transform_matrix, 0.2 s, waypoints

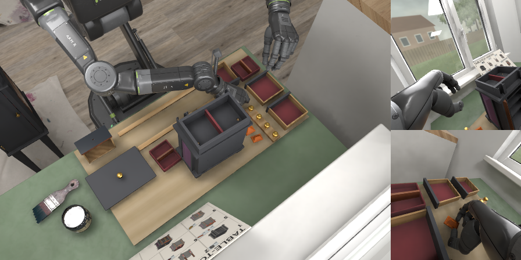R 546 171 798, -11 17 -98, 80 59 2, 11, tips 18 28 106, 18 62 108, 6 45 65, -10 42 58, -21 41 53. L 619 196 1087, 35 -50 -79, -80 28 -53, 26, tips 15 -27 124, 24 -67 125, 6 -67 125, -10 -40 66, -21 -39 59. Base. Camera 967 -325 1887, -34 26 -90, 59 81 1
right matrix: -0.584 0.804 -0.108 0.546 0.785 0.594 0.175 0.171 0.204 0.017 -0.979 0.798; gripper: 0.011; thumb: 0.018 0.028 0.106; index: 0.018 0.062 0.108; middle: 0.006 0.045 0.065; ring: -0.010 0.042 0.058; little: -0.021 0.041 0.053
left matrix: -0.492 -0.799 0.347 0.619 -0.817 0.285 -0.502 0.196 0.302 -0.530 -0.792 1.087; gripper: 0.026; thumb: 0.015 -0.027 0.124; index: 0.024 -0.067 0.125; middle: 0.006 -0.067 0.125; ring: -0.010 -0.040 0.066; little: -0.021 -0.039 0.059
base: 0.000 0.000 0.000

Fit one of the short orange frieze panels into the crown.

right matrix: -0.584 0.805 -0.108 0.548 0.786 0.593 0.174 0.171 0.204 0.017 -0.979 0.805; gripper: 0.009; thumb: 0.017 0.028 0.106; index: 0.018 0.059 0.107; middle: 0.006 0.044 0.067; ring: -0.011 0.042 0.059; little: -0.021 0.041 0.054
left matrix: -0.491 -0.799 0.347 0.619 -0.817 0.284 -0.502 0.196 0.303 -0.530 -0.792 1.087; index: 0.024 -0.068 0.126
